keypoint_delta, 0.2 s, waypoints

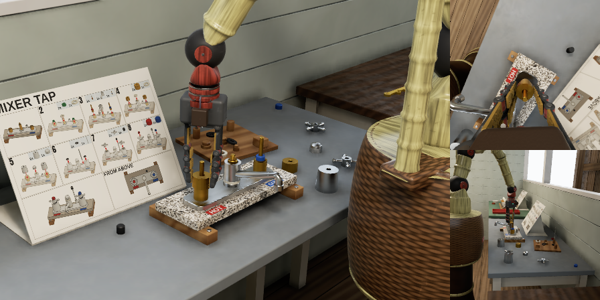R -20 695 1458, 1 100 0, -98 1 18, 39. Base. Camera 810, 2 40 92, 100 -4 0

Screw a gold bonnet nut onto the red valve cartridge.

R500504500490501501508501497 B500500500
